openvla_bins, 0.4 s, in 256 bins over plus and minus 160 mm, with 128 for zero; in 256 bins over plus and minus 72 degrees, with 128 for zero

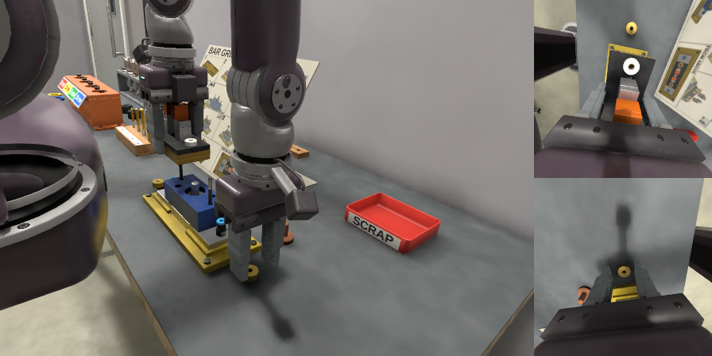R -15 109 429, -6 90 42, -79 21 -57, 40. L -152 -61 553, -7 90 42, 79 -21 58, 56. Base. Camera 317, 6 -91 -42

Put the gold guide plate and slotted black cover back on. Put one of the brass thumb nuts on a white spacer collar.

128 128 128 128 128 128 109 141 135 114 128 128 128 125 128 128 128
